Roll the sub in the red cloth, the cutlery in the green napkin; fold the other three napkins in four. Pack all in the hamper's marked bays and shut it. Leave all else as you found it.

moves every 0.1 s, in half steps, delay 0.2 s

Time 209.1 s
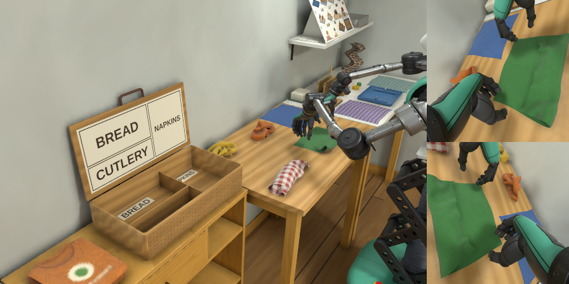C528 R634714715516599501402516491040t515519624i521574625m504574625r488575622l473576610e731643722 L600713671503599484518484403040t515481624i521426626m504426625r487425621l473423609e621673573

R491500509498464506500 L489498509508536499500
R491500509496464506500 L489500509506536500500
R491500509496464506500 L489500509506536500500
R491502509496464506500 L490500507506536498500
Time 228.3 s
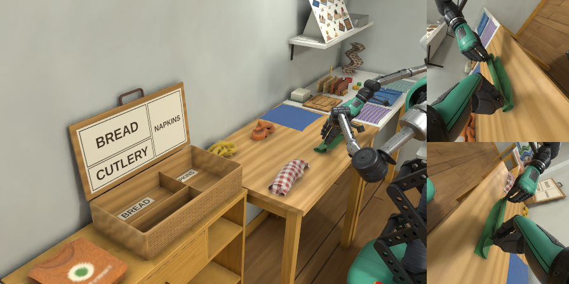C528 R656714695472593525433500426000t515550623i520561626m504559625r487552622l472555610e760645721 L624713653467593519450500413000t515461625i520449626m504453625r487453622l473451609e627677542

R519520489502504504500 L519520487502498504500
R517520487502504504500 L517520487502498504500
R515518489 L515518489502498504500
R515518489504502502500 L513518489502498504500
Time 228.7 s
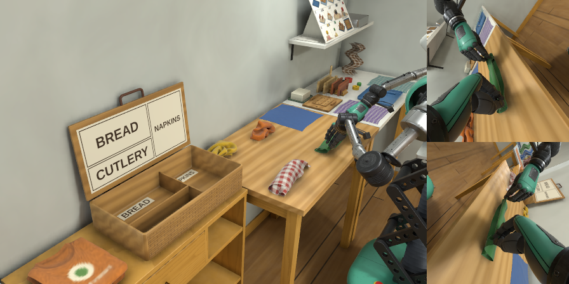C528 R659718693471592528431500427000t515550623i520561626m504559625r487552622l472555610e764645720 L628717650465591520451500413000t515461625i520449626m504453625r487453622l473451609e630678537

R515518491504502504500 L513520489502496504500
R513518491502502504500 L513518491502496504500
R508512493 L508510493
R502504498
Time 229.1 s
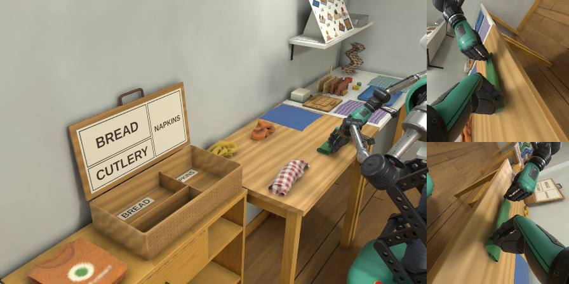C528 R662722691469590530430500428000t515550623i520561626m504559625r487552622l472555610e766647719 L630720648462590521453500412000t515461625i520449626m504453625r487453622l473451609e632679534

hold
L500500500
L500500500
Rt502517492r500501500 Lt503477490i499515494
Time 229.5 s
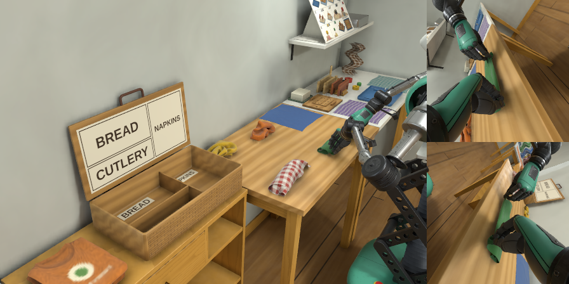C528 R662722690469590530430500428000t515550623i520561626m504559625r487552622l472555610e766647719 L631721648461590520453500412000t515461625i520449626m504453625r487453622l473451609e633679534

R500500500500500498500t501506497i500492497m501500499r500507501l500506500 L500500500498500498500t502487494i500506498m500497499r499493501l498494501
R500502500498500496500t500484501i501506499m500510500r500515501l498515501 L500502500498500496500t501507499i503488501m500483501r499483501l497483502
R500502500496500496500t500472501i500515499m500517500r500518500l500519500 L498502500498500496500t501522500i503479501m500474500r500474500l499476500
R500502502496500496500t500472501i500516500m500516501r500518499 L500502498498500496500t500525501i501477499m500481500r500482500l501482499
R500500502498500496500t499480500r500510499l501509499 L500502498498500494500i500485498m500486499r501491499l501490499
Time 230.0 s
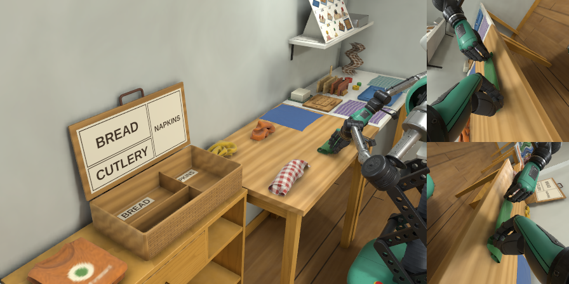C528 R663723690471591529430500428016t516536624i521567625m504568625r487566623l471569610e765647720 L631721648463591519453500412014t515467624i521439627m504437626r486436623l470435611e632679535

R502500500498500496500i500503500r500505500l501506499 L500502498498500494500i500493499r501494499l501492499
R502502500496500496500t500496500 L500500498498500494500
R502502500496500496500 L500500498498500494500
R502500500496500494500 L500500498496500494500
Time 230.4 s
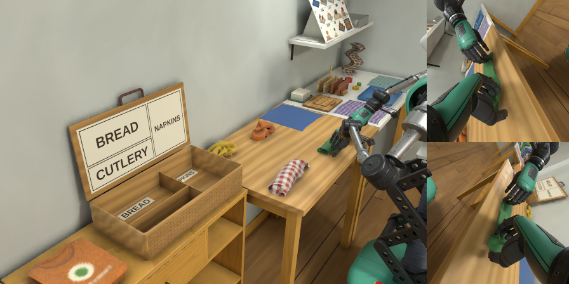C528 R663723690473593526430500428045t515517624i521577625m504577625r487577622l472579609e765647720 L631722648467593518453500412045t515483624i521423625m504424625r487424622l472421609e632679535

R504500500496500494500 L502500498496500494500
R508498497493502492500 L506498496495498492500
R514498495489506491500 L509498489495496488500
R520498493489506489500 L515498485493494486500
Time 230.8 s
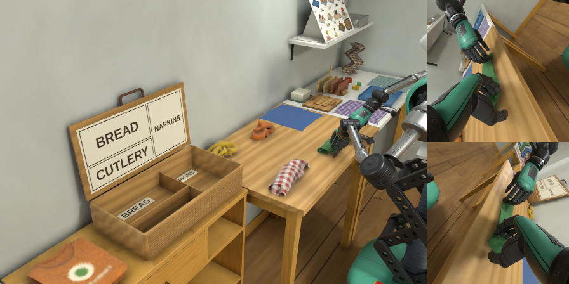C528 R664723690477595523430500429045t515516624i521577625m504577625r487577622l472579609e764646720 L631722647471595515453499411045t515484624i521423625m504423625r488423621l472420609e631678536

R521498490489506489500 L517498481493492486500
R519496491489506489500 L515496483493492486500
R518496495489508489500 L509494485493492484500
R512494503487516491500 L501492490495486484500
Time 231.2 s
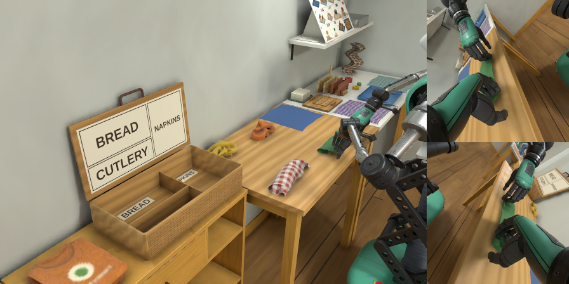C528 R669722688487598515426500433045t515516624i521577625m504577625r487577622l472579609e766645720 L635722643481598508459500409045t515484624i521423625m504423625r488423621l472420609e631678534

R507488510487522493500 L495488492497478488500
R505480512489526493500 L491480493497474488500
R507472514489528493500 L491474489497472488500
R507466518490528495500 L487466489497472488500
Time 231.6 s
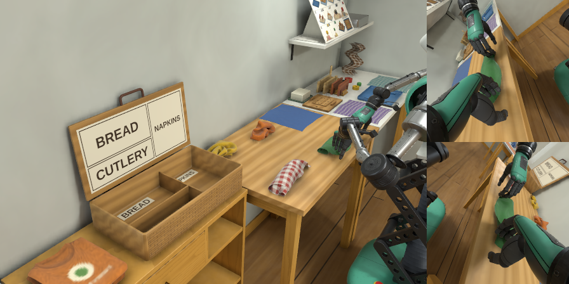C528 R670720689493599509418499443045t515516624i521577625m504577625r487577622l472579609e768644719 L634719641489599504471501404045t515484624i521423625m504423625r488423621l472420609e632677533

R507460520490526495500 L485460487497472488500
R506454524489526493500 L483454487497472488500
R506454524489526493500 L483454489497474490500
R503470516494516496500 L487470493498484494500
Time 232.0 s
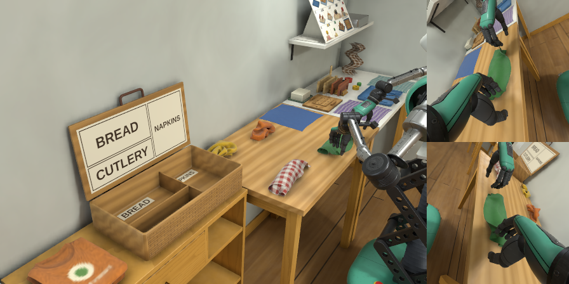C528 R672711693499600502407500463045t515516624i521577625m504577625r487577622l472579609e772640719 L631710638498600501494501400045t515484624i521423625m504423625r488423621l472420609e631675531

R500490506498506498500
hold
R500500500
R502498502 L502500504500498500500t500502500i500497500m500497500r500497500l500498500
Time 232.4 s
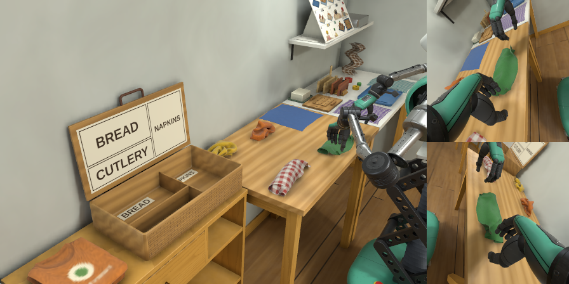C528 R672709695501600500405500468045t515516624i521577625m504577625r487577622l472579609e774638718 L630708637500600500499500400045t515484624i521423625m504423625r488423621l472420609e630674530

R509496511500502500500 L506498526500488500500t500508500i500492500m500492500r500492500l500492500
R514496523 L508500550500476500500t500513500i500487500m500487500r500487500l501491500
R518496529500504500500 L511500561500470500500t500512500i500489500m500489500r500489500l501493499
R516496531 L511500561500468502500l501497499
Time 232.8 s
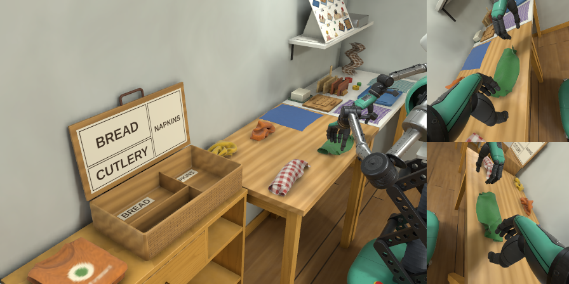C528 R674708698500600500405500469045t515516624i521577625m504577625r487577622l472579609e775637717 L631708644500600500510500400066t515494624i521412626m504412625r488412622l472411609e631678536

R514494529500504500500 L510500557502468502500l500496499
R514494527 L508500554502468502500i500499500r500499500
R512494525500504500500 L508500550500468502500
R510494525 L508500548500468502500l500499500
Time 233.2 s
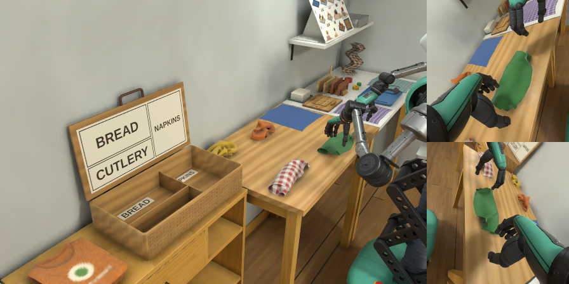C528 R677707703500600500404500471045t515516624i521577625m504577625r487577622l472579609e779635716 L633708655500600500530500405075t515498624i521409625m504409625r488408622l472407608e633686550

R510494525500504500500 L509502545502468502500
R510494527 L509502543502468502500
R508494525500504500500 L507502540502468500500
R506494524 L505502536500468500500
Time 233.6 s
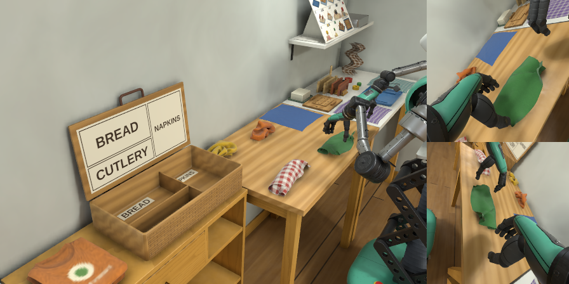C528 R680706709500600500403500474045t515516624i521577625m504577625r487577622l472579609e781633715 L635708665499600501554501416075t515499624i521408625m504409625r487408622l473407608e637690563

R506496522500504500500 L504502532500468502500
R504496522 L504504530500468502500
R502494524 L504510528500476500500
R500494526 L504516528500484500500
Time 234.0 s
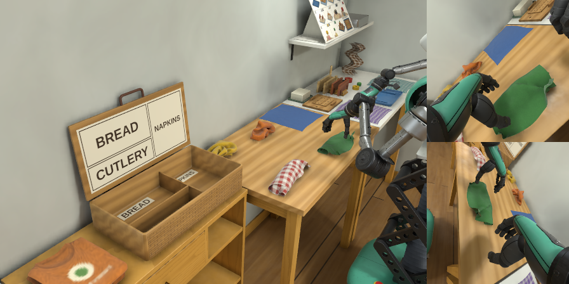C528 R681705713500600500403500476045t515516624i521577625m504577625r487577622l472579609e783633714 L636709671499600501570502429075t515499624i521408625m504409625r487408622l473407608e642692574

R496494526 L504526526500486502500
R494494527 L502532522502488502500
R495496520 L503536516502488500500e509502511
R497498514 L501534510500488500500
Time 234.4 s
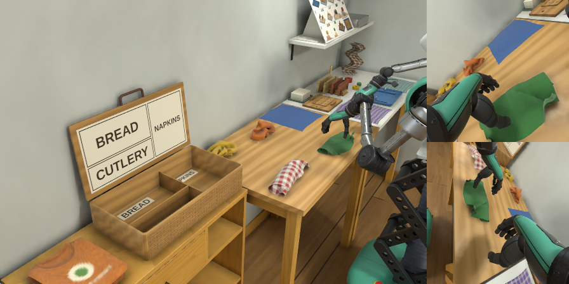C528 R680704719500600499403500476045t515516624i521577625m504577625r487577622l472579609e782633715 L637714677498600501577502437075t515499624i521408625m504409625r487408622l473407608e646693579

R498498506 L500528506500492500500
L502524502
R500500500 L500520498
L500518498
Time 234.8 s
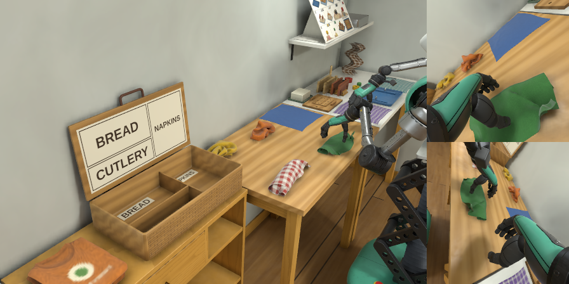C528 R680703721500600499403500476045t515516624i521577625m504577625r487577622l472579609e781633715 L637721678498600500581502441075t515499624i521408625m504409625r487408622l473407608e647693580

L500518500
L500516500
L500510500
hold
